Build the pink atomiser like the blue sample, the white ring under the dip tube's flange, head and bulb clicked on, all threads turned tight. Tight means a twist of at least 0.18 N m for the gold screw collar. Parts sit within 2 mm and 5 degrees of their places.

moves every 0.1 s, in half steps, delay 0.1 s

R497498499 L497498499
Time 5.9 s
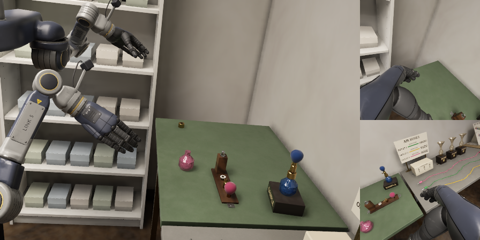C523 R476606470545569557576504435096t515488623i521606624m504606625r487607622l472604602e416629410 L475573583574562474474490404096t515512623i521394624m504394625r487393622l472396602e399581628

L497498495502502499500
L498500487506506499500
L501500478511514499500
L501502469515520499500
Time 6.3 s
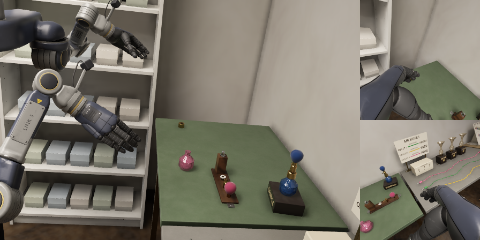C523 R476606470545569557576504435096t515488623i521606624m504606625r487607622l472604602e416629410 L475574582573563473471493405096t515512623i521394624m504394625r487393622l472396602e400581628

L502502462517526499500
R497500499 L503502459520528500500
L504502456522528499500
L503502454522530499500e513496498
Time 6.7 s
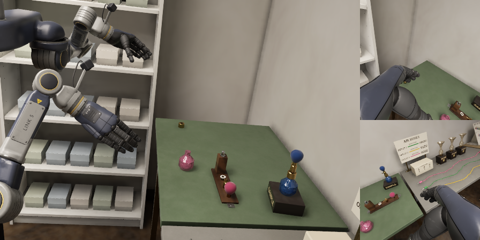C523 R476606470545569557576504435096t515488623i521606624m504606625r487607622l472604602e416629410 L476574573568566468453506412096t515512623i521394624m504394625r487393622l472396602e403581628

L503502454522530499500e512498501
L502502457522528499500e513494500
L502502457522528499500
L503502454522530499500
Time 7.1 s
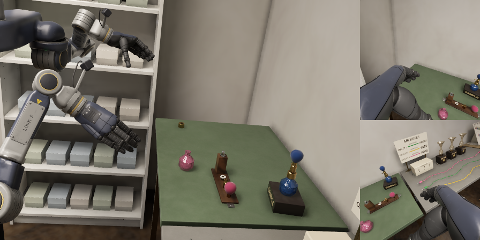C523 R476606470545569557576504435096t515488623i521606624m504606625r487607622l472604602e416629410 L477576562560572465433522429096t515512623i521394624m504394625r487393622l472396602e407580628

L505502454520530500500
L503502454520528500500
L504502456521528497500
L503502454521530497500
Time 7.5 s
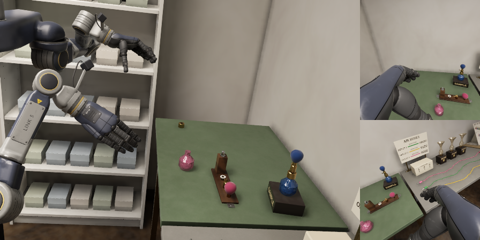C523 R476606470545569557576504435096t515488623i521606624m504606625r487607622l472604602e416629410 L478577554553577465421531447096t515512623i521394624m504394625r487393622l472396602e412579627

L503502454522530499500e524488495
L503502454522528499500e524480495
L503502454520528500500
L503502454520530500500
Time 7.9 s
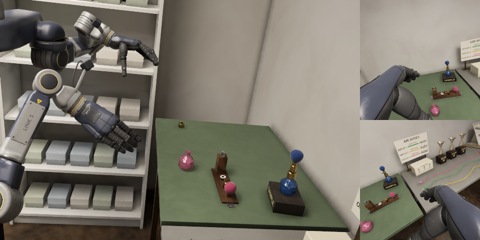C523 R476606470545569557576504435096t515488623i521606624m504606625r487607622l472604602e416629410 L479578544547582467412539472096t515512623i521394624m504394625r487393622l472396602e417576626

L503502454522530499500
L503504454522528499500
L503502454522528499500
L503502454522530499500e532482487
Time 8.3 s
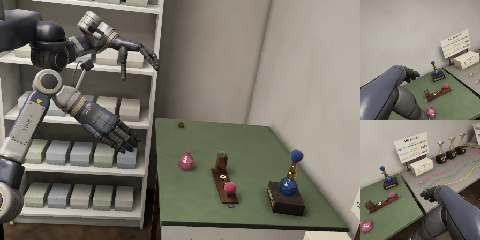C523 R476606470545569557576504435096t515488623i521606624m504606625r487607622l472604602e416629410 L480579533539588472409541502096t515512623i521394624m504394625r487393622l472396602e427571622

L503502454520530500500e529480486
L501502455519528498500
L503502454521528497500e545490474
L503502454522528499500e558506468
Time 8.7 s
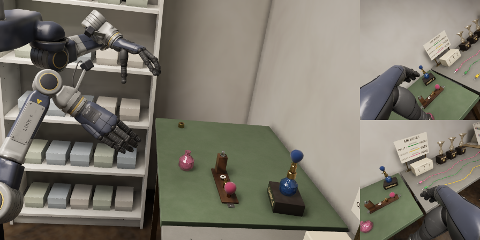C523 R476606470545569557576504435096t515488623i521606624m504606625r487607622l472604602e416629410 L481580524535591477412540526096t515512623i521394624m504394625r487393622l472396602e432568619

L502502457520526500500e554506465
L502502462517524499500e543502469
L500502471513518498500e532502474
L498500481508512498500e521504483
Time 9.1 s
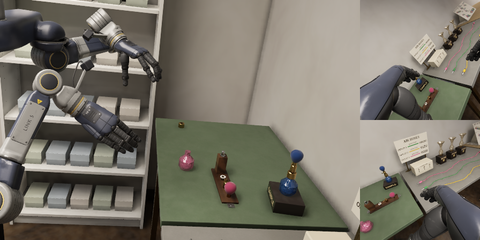C523 R476606470545569557576504435096t515488623i521606624m504606625r487607622l472604602e416629410 L482581515531594485420535549096t515512623i521394624m504394625r487393622l472396602e445568611

L498498490504506500500
hold
hold
hold
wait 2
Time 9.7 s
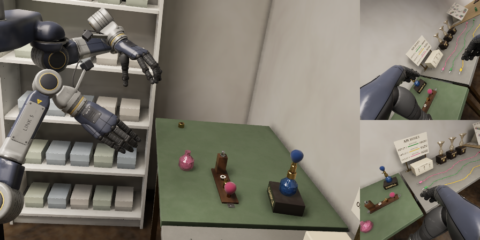C523 R476606470545569557576504435096t515488623i521606624m504606625r487607622l472604602e416629410 L482581514531594486421533552096t515512623i521394624m504394625r487393622l472396602e446568609

L496498500
hold
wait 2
R497494499e497494499 L497494499e500496500
R497480499e497482499 L497480499e500484500
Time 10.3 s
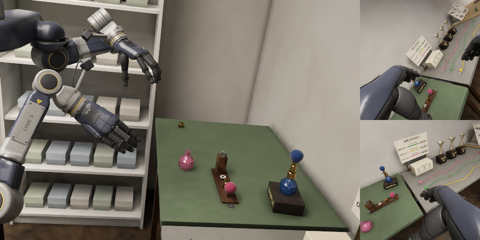C523 R476606470545569557576504435096t515488623i521606624m504606625r487607622l472604602e416629410 L481580514531594486421534552096t515512623i521394624m504394625r487393622l472396602e446568609

R497466499e498470501 L497468499e500470500
R498464501e498466501 L497464499e500468500
R498474501e497476499 L497474499e500476500
hold
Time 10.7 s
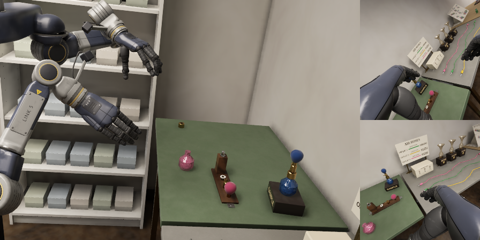C523 R476599470545569557576504435096t515488623i521606624m504606625r487607622l472604602e416622410 L481573514531594486421534552096t515512623i521394624m504394625r487393622l472396602e446561609

hold
hold
hold
hold
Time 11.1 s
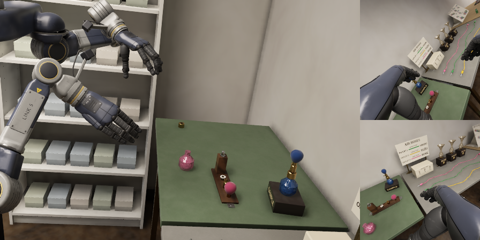C523 R476599470545569557576504435096t515488623i521606624m504606625r487607622l472604602e416622410 L482573514531594486421534552096t515512623i521394624m504394625r487393622l472396602e446561609

hold
Le515522491
Le527542483
Le525538482
hold
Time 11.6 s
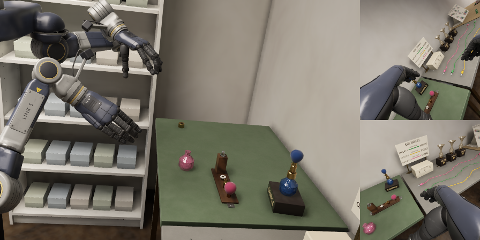C523 R476599470545569557576504435096t515488623i521606624m504606625r487607622l472604602e416622410 L481573514531594485421534552096t515512623i521394624m504394625r487393622l472396602e449565607

hold
hold
hold
B503502507
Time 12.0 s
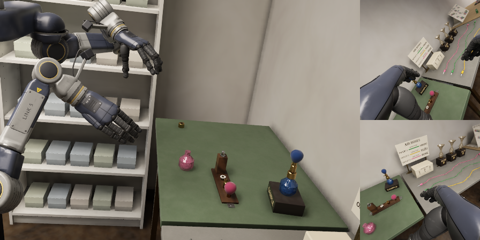C523 R476598470545569557576504435096t515488623i521606624m504606625r487607622l472604602e416622410 L481573514531594486421534552096t515512623i521394624m504394625r487393622l472396602e450567606

B509505520
B517508535
B523511548
B527514558
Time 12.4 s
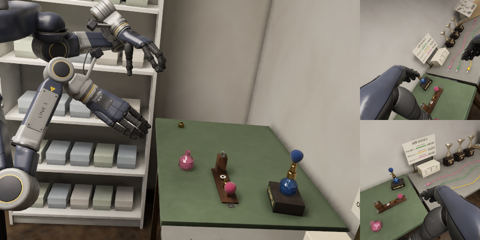C523 R484598479540568561581504441096t515488623i521606624m504606625r487607622l472604602e426622414 L485573523532594488418534546096t515512623i521394624m504394625r487393622l472396602e449567612

L500500504 B530517565
B532518569
B532518570
B531517568
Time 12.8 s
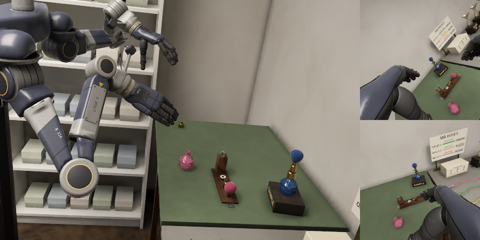C523 R503599513525569568592505461096t515488623i521606624m504606625r487607622l472604602e464622438 L495573557533594496409533525096t515512623i521394624m504394625r487393622l472396602e437567635

B528515561
B523512551
B518509539
B511506525
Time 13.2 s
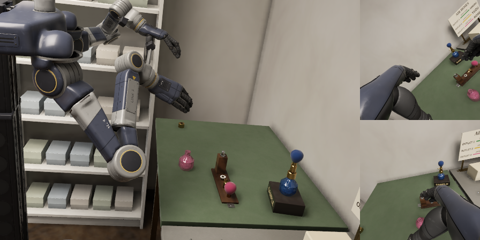C523 R511599537515569571597505475096t515488623i521606624m504606625r487607622l472604602e482622454 L497574579534594500406533512096t515512623i521394624m504394625r487393622l472396602e429567647

B504502510
hold
hold
hold
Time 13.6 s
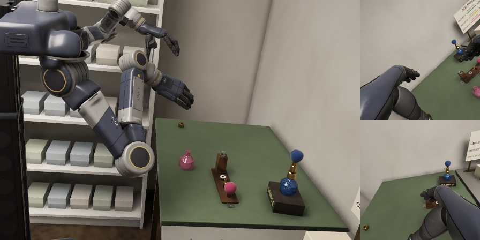C523 R512598541513568572598504478096t515488623i521606624m504606625r487607622l472604602e487622460 L496573582534594502406534509096t515512623i521394624m504394625r487393622l472396602e426567650

hold
hold
hold
hold
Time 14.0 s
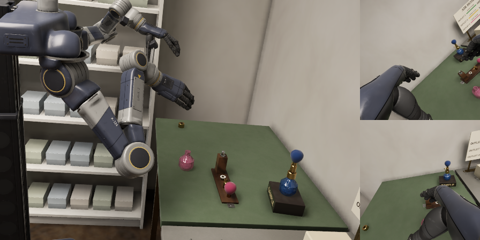C523 R512599542513569572598504478096t515488623i521606624m504606625r487607622l472604602e487622460 L496573583534594501406533509096t515512623i521394624m504394625r487393622l472396602e426567650

hold
Rm500499500
Ri498500500m500485500r500492501l500499501
Ri496500500m500453485r500462496l502480507
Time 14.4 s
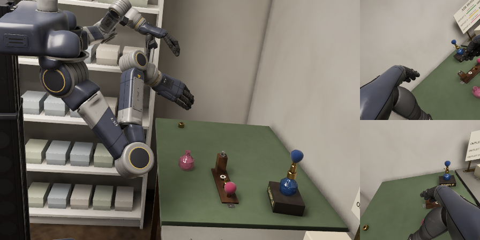C523 R512598541513569572598504478096t515488623i521606624m504606625r487607622l472604602e487622460 L496573582534594502406534509096t515512623i521394624m504394625r487393622l472396602e426567650

Ri495500500m501444465r502437471l505448499
Ri496500500m502456453r502445450l507437472
Rm502481463r502471450l505456452
Rr501494474l502485459
